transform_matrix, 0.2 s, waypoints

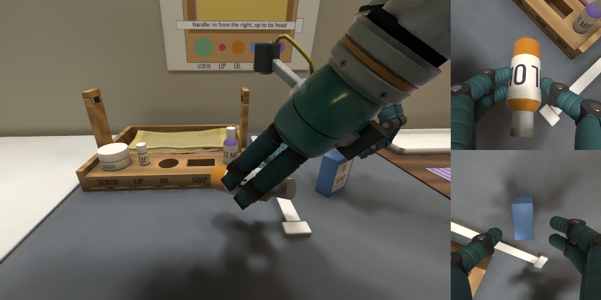R 473 -258 868, 1 0 -100, -91 -41 -1, 55, tips 0 -37 146, 12 35 147, -12 35 147. L 395 -80 859, 43 36 -83, 64 -77 0, 31, tips 0 24 145, 12 -23 147, -12 -25 146. Base. Head -9 26. Camera 194 -14 998, 89 -14 -43, -15 -99 0
right matrix: 0.409 -0.913 0.006 0.473 -0.913 -0.409 0.003 -0.258 0.000 -0.006 -1.000 0.868; gripper: 0.055; thumb: 0.000 -0.037 0.146; index: 0.012 0.035 0.147; middle: -0.012 0.035 0.147
left matrix: 0.635 0.640 0.433 0.395 0.532 -0.768 0.356 -0.080 0.561 0.004 -0.828 0.859; gripper: 0.031; thumb: 0.000 0.024 0.145; index: 0.012 -0.023 0.147; middle: -0.012 -0.025 0.146
base: 0.000 0.000 0.000
head: -0.151 0.450

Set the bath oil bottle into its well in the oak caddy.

left matrix: 0.622 0.712 0.326 0.410 0.631 -0.703 0.329 -0.068 0.463 0.002 -0.886 0.868; gripper: 0.016; thumb: 0.000 0.014 0.142; index: 0.012 -0.015 0.145; middle: -0.012 -0.017 0.144
head: -0.148 0.450
